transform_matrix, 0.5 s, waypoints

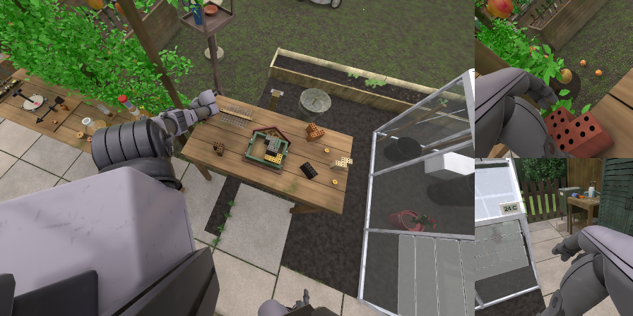R 355 -331 221, 67 5 -74, 22 -97 13, 96, tips 15 -12 123, 26 105 124, 5 106 125, -16 106 122, -40 102 103. L 165 774 85, 0 0 -100, 60 -80 0, 75, tips 14 -2 124, 25 -92 125, 5 -92 125, -11 -40 66, -27 -37 59. Base. Head 72 69. Camera 178 53 954, 11 34 -93, 95 -32 0
right matrix: 0.705 0.219 0.675 0.355 0.252 -0.966 0.051 -0.331 0.663 0.135 -0.736 0.221; gripper: 0.096; thumb: 0.015 -0.012 0.123; index: 0.026 0.105 0.124; middle: 0.005 0.106 0.125; ring: -0.016 0.106 0.122; little: -0.040 0.102 0.103
left matrix: 0.797 0.604 -0.004 0.165 0.604 -0.797 0.000 0.774 -0.003 -0.002 -1.000 0.085; gripper: 0.075; thumb: 0.014 -0.002 0.124; index: 0.025 -0.092 0.125; middle: 0.005 -0.092 0.125; ring: -0.011 -0.040 0.066; little: -0.027 -0.037 0.059
base: 0.000 0.000 0.000
head: 1.250 1.200

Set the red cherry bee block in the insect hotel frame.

right matrix: 0.705 0.220 0.675 0.355 0.252 -0.966 0.051 -0.330 0.663 0.134 -0.736 0.221
left matrix: 0.798 0.603 -0.004 0.166 0.603 -0.798 0.003 0.775 -0.002 -0.005 -1.000 0.070; thumb: 0.015 -0.002 0.124; little: -0.027 -0.038 0.059
head: 1.248 1.200
